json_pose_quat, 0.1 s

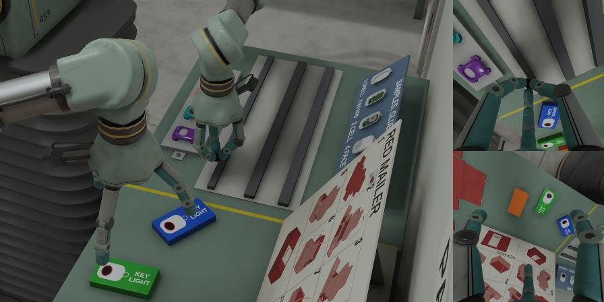R 464 -411 220, 0 0 -100, 0 100 0, 142, tips 0 -82 147, 71 41 147, -71 41 147. L 455 -59 42, 1 0 -100, 100 6 1, 8, tips 0 11 146, 12 -5 147, -11 -6 147. Camera 821 -1009 946, -26 70 -66, 93 36 2
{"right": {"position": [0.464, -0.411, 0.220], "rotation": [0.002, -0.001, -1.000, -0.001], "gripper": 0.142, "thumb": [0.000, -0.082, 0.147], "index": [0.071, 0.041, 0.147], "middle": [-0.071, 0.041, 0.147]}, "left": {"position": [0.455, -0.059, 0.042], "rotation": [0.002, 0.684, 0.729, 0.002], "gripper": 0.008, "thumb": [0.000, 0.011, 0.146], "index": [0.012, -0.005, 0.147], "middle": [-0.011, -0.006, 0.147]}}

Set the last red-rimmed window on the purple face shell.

{"right": {"position": [0.464, -0.410, 0.220]}, "left": {"position": [0.402, -0.026, 0.045], "rotation": [0.000, 0.681, 0.732, 0.002], "gripper": 0.000, "thumb": [0.000, 0.007, 0.144], "index": [0.004, -0.002, 0.143], "middle": [-0.004, -0.002, 0.143]}}
